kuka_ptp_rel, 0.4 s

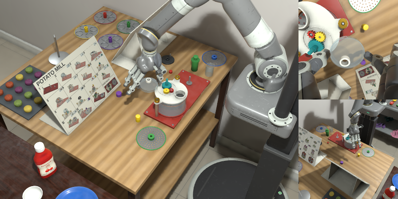R joints -27 31 -13 113 3 42 -63, 543 141 186, 2 2 -100, 55 84 3, 82, tips 0 -56 176, 30 110 169, 0 49 178, -30 101 174. Torso joints 893. Camera -149 1188 1373, 38 -58 -72, -84 -55 0

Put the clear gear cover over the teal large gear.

PTP_REL {A1 3.19, A2 -9.45, A3 -2.28, A4 10.45, A5 -1.60, A6 -1.06, A7 -5.71}
GRIP(67.6)
